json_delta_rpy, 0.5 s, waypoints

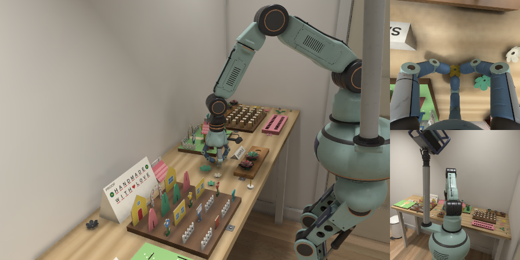R 426 253 5, 1 1 -100, 43 90 1, 19, tips 0 -18 132, 16 9 132, -15 8 132. Base. Camera -3 1241 616, 43 -81 -39, -89 -45 -5

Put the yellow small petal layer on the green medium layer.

{"arm": {"position": {"x": -8.9, "y": -3.8, "z": 22.3}, "rotation": {"roll": -0.3, "pitch": 0.1, "yaw": 3.1}, "grip": 0.11, "thumb": {"thumb_x": 0.0, "thumb_y": 0.7, "thumb_z": -0.6}, "index": {"index_x": -1.5, "index_y": -0.3, "index_z": -1.3}, "middle": {"middle_x": 2.0, "middle_y": -1.3, "middle_z": -1.3}}, "base": {"forward": 0.0, "left": -0.4, "turn_left": 0.0}}
